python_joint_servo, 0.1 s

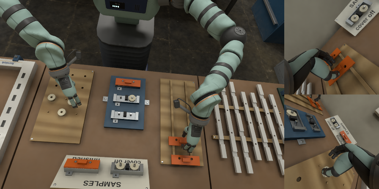R joints 127 65 -125 113 76 -33 74, 555 -156 56, 0 1 -100, 91 41 1, 42, tips 13 12 104, 20 66 105, 5 67 105. L joints 85 61 -68 77 85 -68 60, 690 276 50, 0 0 -100, -100 -1 0, 25, tips 13 -21 104, 20 -58 105, 5 -58 105. Torso joints 177. Camera 816 52 677, -44 8 -90, -5 99 11
right.servo_j([2.210, 1.136, -2.183, 1.964, 1.323, -0.572, 1.287])
right.gripper.move(0.042)
right.move_thumb(0.013, 0.012, 0.104)
right.move_index(0.020, 0.066, 0.105)
right.move_middle(0.005, 0.067, 0.105)
left.servo_j([1.476, 1.073, -1.183, 1.341, 1.482, -1.183, 1.049])
left.gripper.move(0.025)
left.move_thumb(0.013, -0.021, 0.104)
left.move_index(0.020, -0.058, 0.105)
left.move_middle(0.005, -0.058, 0.105)
torso.move(0.177)

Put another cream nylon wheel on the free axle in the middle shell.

right.servo_j([2.139, 1.186, -2.155, 1.953, 1.297, -0.581, 1.249])
right.move_thumb(0.013, 0.012, 0.105)
left.servo_j([1.492, 1.076, -1.214, 1.338, 1.490, -1.165, 1.048])
